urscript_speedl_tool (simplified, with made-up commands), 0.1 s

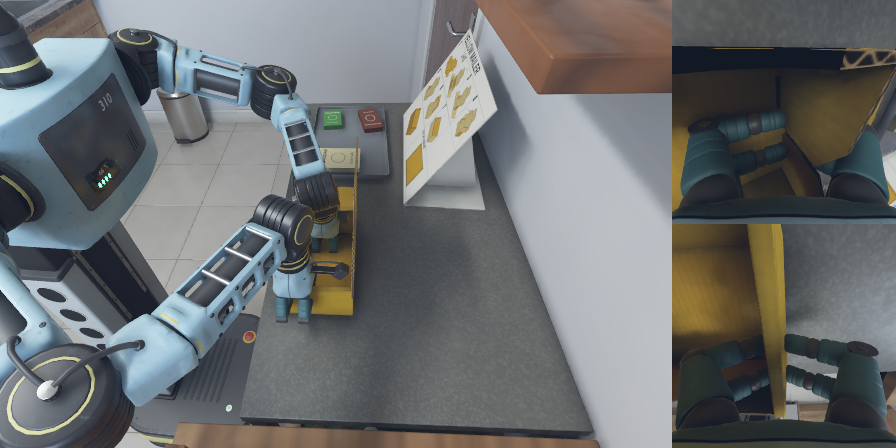R -88 598 369, 0 100 0, -10 0 -100, 2, tips 19 -13 109, 19 5 106, -19 6 107, -19 -12 108. L -42 636 582, 3 92 40, 7 -40 91, 0, tips 19 8 110, 19 -6 106, -19 -4 104, -19 10 109. Base. Camera 1494, -3 72 69, 100 4 0

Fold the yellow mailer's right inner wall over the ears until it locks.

right: speedl(in_tool([-0.001, -0.009, 0.022, 0.00, 0.00, 0.00]), a=5)
right: rq_move(255)
right: set_thumb([0.000, 0.010, -0.020])
right: set_index([0.000, 0.000, 0.000])
right: set_middle([0.000, 0.000, 0.000])
right: set_ring([0.000, 0.000, 0.000])
left: speedl(in_tool([0.000, 0.000, 0.000, 0.00, 0.00, 0.00]), a=5)
left: rq_move(255)
left: set_thumb([0.000, 0.000, 0.000])
left: set_index([0.000, 0.000, 0.000])
left: set_middle([0.000, 0.000, 0.000])
left: set_ring([0.000, 0.000, 0.000])
set_base([0.000, 0.000, 0.00])
